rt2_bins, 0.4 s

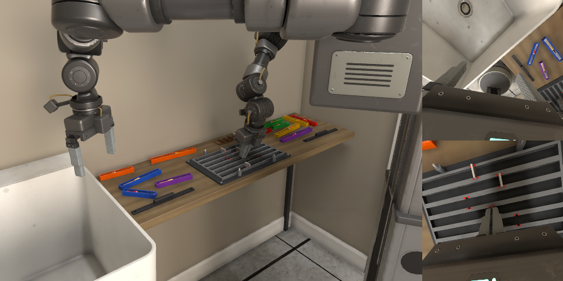R 378 -353 24, 30 -20 -93, -55 -83 0, 3. L 608 177 225, 0 0 -100, 0 -100 0, 110. Base. Camera 100 782 597, 31 -86 -41, -94 -33 -2

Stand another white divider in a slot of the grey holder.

0 128 128 133 128 128 128 221 128 128 128 128 128 128 0 128 128 128
